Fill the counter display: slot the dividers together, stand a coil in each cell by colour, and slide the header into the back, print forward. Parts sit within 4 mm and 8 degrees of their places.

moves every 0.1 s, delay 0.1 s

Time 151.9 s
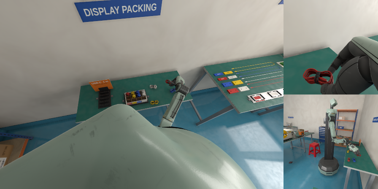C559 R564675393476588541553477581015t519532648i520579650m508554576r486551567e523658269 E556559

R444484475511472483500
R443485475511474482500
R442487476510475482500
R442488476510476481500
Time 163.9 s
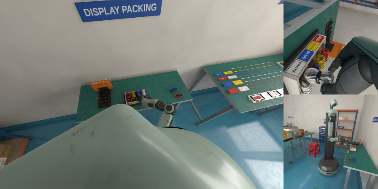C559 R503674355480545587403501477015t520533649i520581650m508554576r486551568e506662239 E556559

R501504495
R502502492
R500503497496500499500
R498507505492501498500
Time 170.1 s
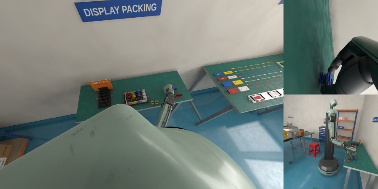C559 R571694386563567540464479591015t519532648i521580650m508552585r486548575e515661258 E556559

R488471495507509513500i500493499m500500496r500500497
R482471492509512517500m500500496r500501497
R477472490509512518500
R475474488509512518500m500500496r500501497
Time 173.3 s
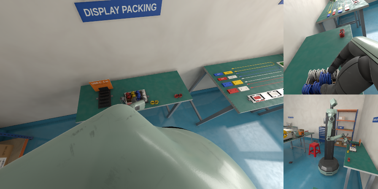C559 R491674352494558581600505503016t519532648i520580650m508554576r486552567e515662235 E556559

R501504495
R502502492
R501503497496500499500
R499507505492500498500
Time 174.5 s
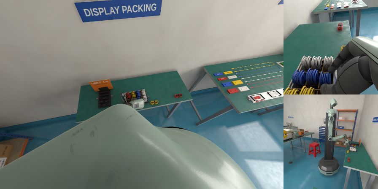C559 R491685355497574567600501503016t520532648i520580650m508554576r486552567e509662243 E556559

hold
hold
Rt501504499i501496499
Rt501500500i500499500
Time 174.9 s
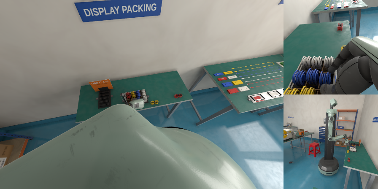C559 R491685355497575567600502503016t520532648i520580650m508554576r486552567e509662243 E556559

Rt500499500i500501500
hold
Rt500499500i500501500
Ri500501500
Rt499498500i499502500
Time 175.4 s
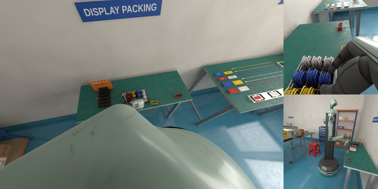C559 R491685355497575567600501503019t520530649i520582650m508554576r486552567e509662243 E556559

hold
Rm500499503r500499503
Ri500501500m500498508r500497507
R500499500m500498509r500497508
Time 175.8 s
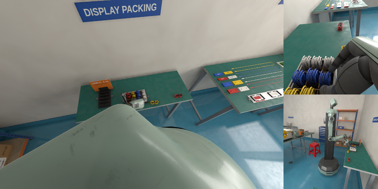C559 R491685355497575567600501503021t520528649i520584650m508553577r486551569e509662243 E556559

R501496500m500499509r500498508
R502494500m500499504r500499506
R502494500m500500503
R502494501m500501502
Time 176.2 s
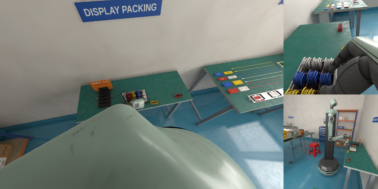C559 R491683355497575567600501503021t520528649i520585650m508551587r487548578e509662243 E556559

R502494501r500500501
R502490501498499499500m499501502
R503484501495496498500
R505483503491492497500
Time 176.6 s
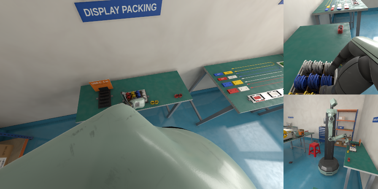C559 R492679355497576565600501504021t520528649i520585650m508552589r487548580e508662244 E556559

R508487505487486495500m500500501
R510490507484481493500t500499500i500501500
R512496506484478492500t500497500i500502500
R514501504486475491500
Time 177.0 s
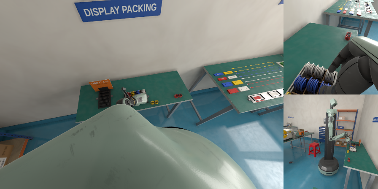C559 R495674357490588546596496528022t520528649i520585650m508552590r487548580e507662247 E556559

R516503503489473490500
R519501501492474490500
R520500500493475490500
R522500500493475490500
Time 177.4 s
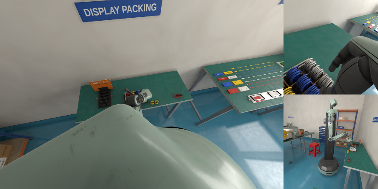C559 R503675357490596526576491565025t519525649i520587650m508552590r487548580e508662244 E556559

R523501499493475490500
R524502499493475490500
R525503498492476491500
R525503498491477491500
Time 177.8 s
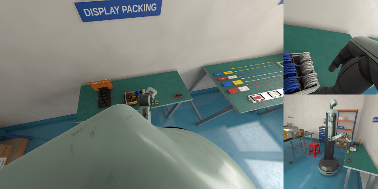C559 R514676356497599512544491589025t519525649i520587650m508552590r487548580e508662245 E556559

R525503499491476490500
R526503500493475490500
R526503499494475490500
R516509497497480491500
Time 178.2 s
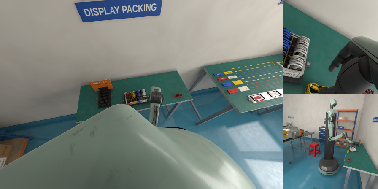C559 R526678355509600501507498600025t519525649i520587650m508552590r487548580e510662251 E556559

R504516496499486494500
R499512497500492496500
R499504498
hold
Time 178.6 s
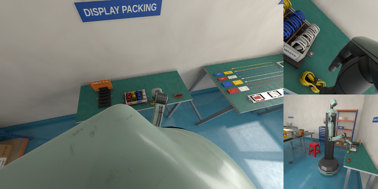C559 R528682354517598502488501599025t519525649i520587650m508552590r487548580e510662248 E556559

hold
R495510500
R490520500
R488523499
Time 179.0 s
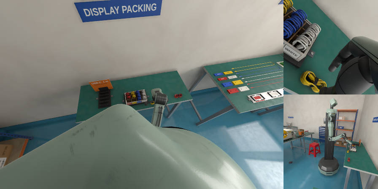C559 R527685354517598501488501599025t519525649i520587650m508552590r487548580e509662246 E556559

R489521499
R492516500
R494512499t500502500i500497500
R496507499t500505500i500494500
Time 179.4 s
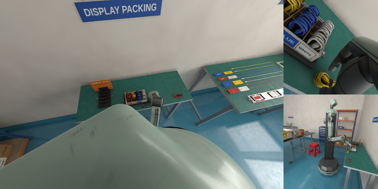C559 R523694354518598502488501599025t519525649i520587650m508552590r487548580e508662242 E556559

R498504500t500505500i500494500
R499502500t500505500i500494500
Rt500504500i501494500
Rt500501500i500497499
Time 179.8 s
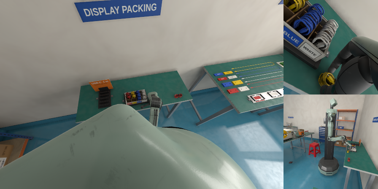C559 R522695354517598502488500599017t519530649i520581651m508552590r487548580e508662242 E556559

Rt501504499i501494498m500500498r500500498
Rt501508498i501492498m500499496r500500496
hold
R501498501t501509498m500500496r500500496
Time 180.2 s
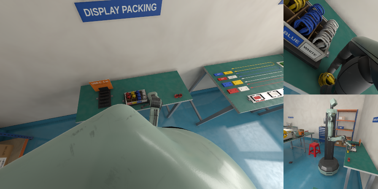C559 R522695354517598502488500599016t519530649i521579650m508552587r487548577e508662242 E556559

R506491508499506498500i501492498m500500496r500500497
R513484516498511497500m500500496r500500497
R524490525499512499500m500500496r500501497
R533500529501511501500
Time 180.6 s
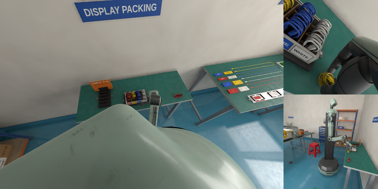C559 R526691359520598498499502600015t519531648i521579650m508552582r487548573e510662251 E556559

R529508523502508502500m500500496r500501497
R519511514502505501500
R509508506m500501497r500501497
R502504501t501506499i500494499
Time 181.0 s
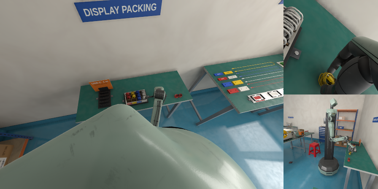C559 R537695367517599498510501599015t519531648i521579650m508552578r486550570e511661257 E556559

R500502500t500502500i500498500m500500501r500500501
R500501500500500500500t500499500i500501500
hold
Rt500499500i500501500
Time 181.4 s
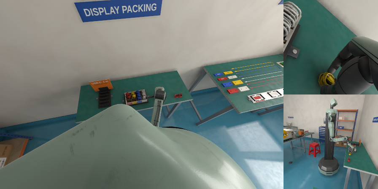C559 R537695367517598498510500599017t519529649i521580650m508552578r487550570e511661257 E556559

Rt500499500
Rt500497500i500503500
Rt500495500i499506500m500500503r500499503
Rt500496500m500501505r500499506
Rt500499500m500500507r500499507
